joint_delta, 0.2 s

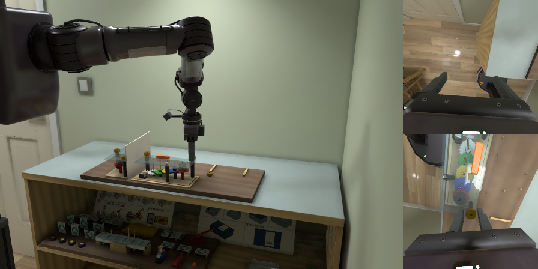R joints 104 65 -128 95 -65 4 -167, 455 -392 108, 0 0 -100, 96 27 0, 32. L joints 142 57 -148 93 -78 25 115, 481 420 290, 0 0 -100, 0 -100 0, 110. Torso joints 839. Base. Camera -648 -799 497, 92 31 -25, 32 -95 0

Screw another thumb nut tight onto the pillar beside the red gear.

R500500500500500500500489 B500500500
